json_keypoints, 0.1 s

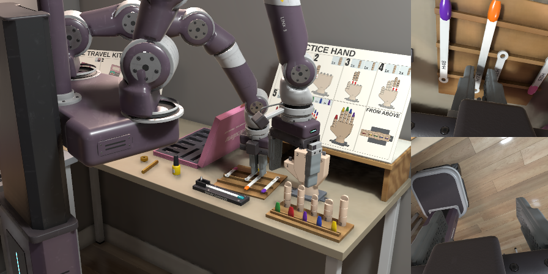R 283 -385 1012, 0 0 -100, 0 -100 0, 94. L 512 -40 822, 12 5 -99, -37 93 0, 16. Base. Camera -478 -1083 1494, 56 74 -37, 80 -61 -1
{"right": {"points": [283.6, -385.1, 1131.9, 283.4, -327.8, 1012.0, 283.4, -441.8, 1011.8]}, "left": {"points": [496.7, -46.6, 940.8, 504.9, -23.8, 821.9, 518.3, -57.1, 821.8]}, "base": [0.0, 0.0, 0.000]}

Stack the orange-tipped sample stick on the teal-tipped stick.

{"right": {"points": [284.0, -384.8, 1131.8, 283.7, -327.7, 1011.9, 283.7, -441.7, 1011.8]}, "left": {"points": [496.8, -46.7, 931.8, 505.0, -23.9, 812.9, 518.5, -57.3, 812.9]}}
